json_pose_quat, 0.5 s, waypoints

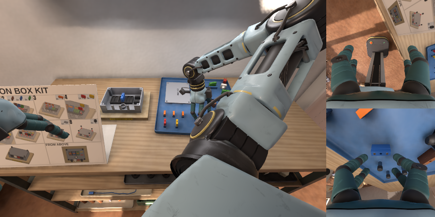R 172 -556 55, -34 1 -94, -2 -100 0, 53, tips 18 -35 132, 19 34 131, -19 35 131, -19 -35 131. L 409 -53 266, 0 0 -100, 0 -100 0, 112, tips 19 66 131, 19 -66 131, -19 -66 131, -19 66 131. Base. Head -59 45. Camera 94 -72 543, 36 -60 -71, -86 -51 0
{"right": {"position": [0.172, -0.556, 0.055], "rotation": [0.003, -0.985, 0.011, 0.175], "gripper": 0.053, "thumb": [0.018, -0.035, 0.132], "index": [0.019, 0.034, 0.131], "middle": [-0.019, 0.035, 0.131], "ring": [-0.019, -0.035, 0.131]}, "left": {"position": [0.409, -0.053, 0.266], "rotation": [0.001, -1.000, 0.000, 0.001], "gripper": 0.112, "thumb": [0.019, 0.066, 0.131], "index": [0.019, -0.066, 0.131], "middle": [-0.019, -0.066, 0.131], "ring": [-0.019, 0.066, 0.131]}, "base": [0.000, 0.000, 0.000], "head": [-1.031, 0.786]}

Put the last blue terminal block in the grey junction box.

{"right": {"position": [0.172, -0.555, 0.041], "rotation": [0.003, -0.985, 0.007, 0.175], "index": [0.019, 0.035, 0.131]}}
